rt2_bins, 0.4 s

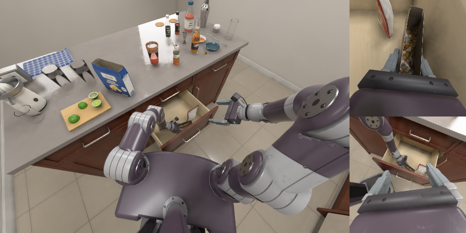R 361 -151 1023, 38 64 -67, 92 -30 25, 94. L 484 10 553, 36 -65 -67, -87 -49 1, 47. Camera 10 8 1518, 51 7 -86, 13 -99 0

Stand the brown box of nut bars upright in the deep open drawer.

0 128 128 128 128 128 128 0 128 128 122 128 128 128 157
